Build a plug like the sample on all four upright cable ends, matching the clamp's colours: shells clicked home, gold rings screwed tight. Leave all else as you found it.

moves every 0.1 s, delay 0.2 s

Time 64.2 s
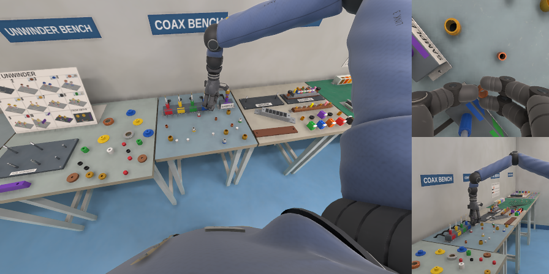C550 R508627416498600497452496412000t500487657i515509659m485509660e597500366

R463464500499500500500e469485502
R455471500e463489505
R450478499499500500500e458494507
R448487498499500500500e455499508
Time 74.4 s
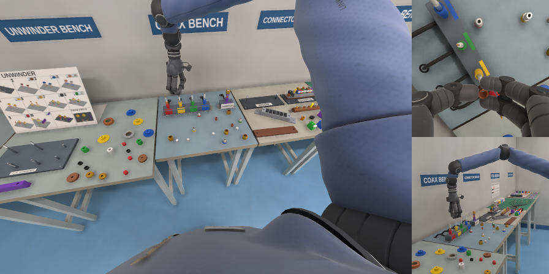C550 R460609422496600491462490408000t500487658i515508659m485510660e553493370

R499512499
R499515499
R500517499
R500519499
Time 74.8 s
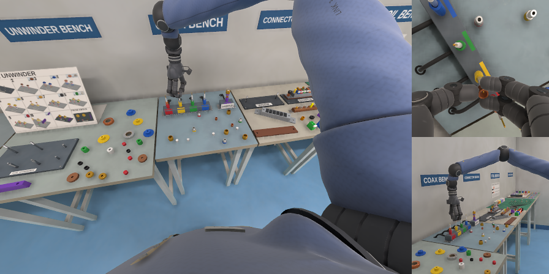C550 R460614422496600491462490408000t500487658i515508659m485510660e553496372

R499518499
R499513499e495509504
R499509498e497505502
R499505499
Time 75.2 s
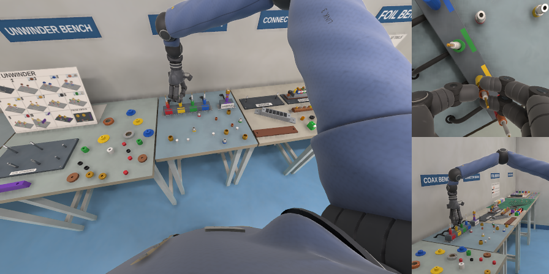C550 R460622422497600491462490408000t500487658i515508659m485510660e553501374

R499504499
R499502499t500503499
Ri500497499
Rt500504499
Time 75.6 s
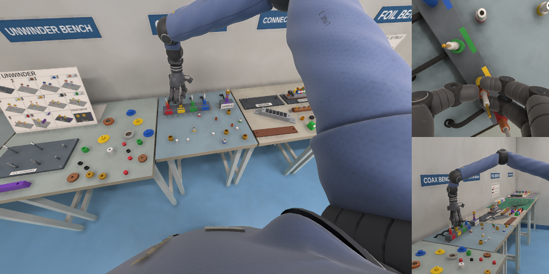C550 R460625422496600491462490408000t500488657i515508659m485509660e553502374

hold
R499499499
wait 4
Rt500500499i500501499m500499499
Rt500493501i500509500m500507500
Rt500487501i500515501m500513500
Rt500487501i500515501m500514500
R499496499i500510501
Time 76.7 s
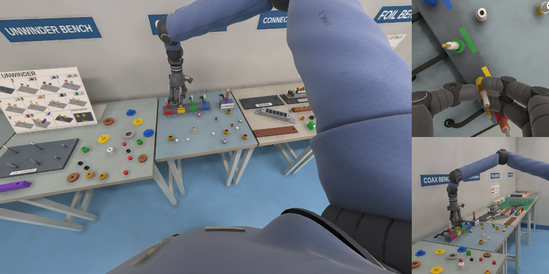C550 R460625422496600491462490408006t500484658i515512659m485513659e553502374

R499486499t500497500i500504500
R500474498
R502461497
R507453496501500499500
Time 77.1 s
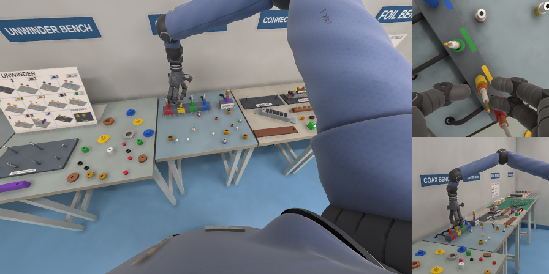C550 R460621422496600491462490408028t500474658i515524660m485525660e553501374

R519455492e518473487
R533465487501500499500e532476487
R544484483e543487491
R548502482e546498494
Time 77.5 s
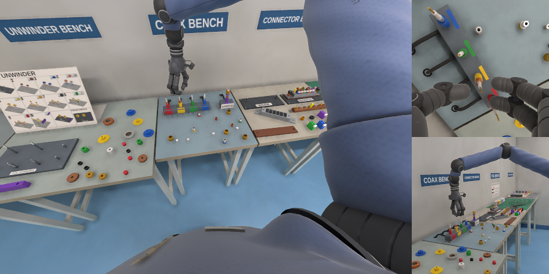C550 R466604420497600493461492408028t500474658i515524660m485525660e558490369

R548515482500500499500
R545522482501500499500
R543526483
R542528483
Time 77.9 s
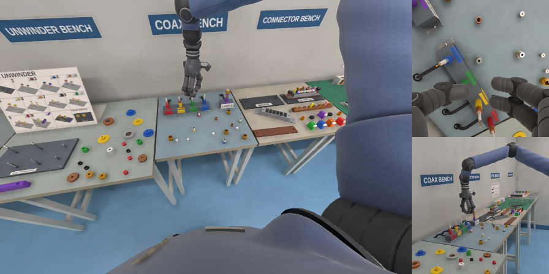C550 R486606413497600494461493408028t500474658i515524660m485525660e577487365

R541531484501500499500e536516497
R539533485e533516497
R533533487e528519499
R527531489501500499500e523519500
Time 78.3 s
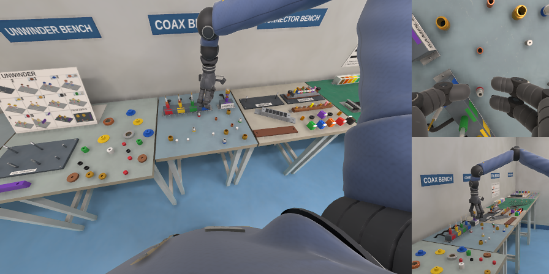C550 R503619406498600496461495408028t500474658i515524660m485525660e595493364

R518525492e514516501
R509517495e507511502
R503508498
hold
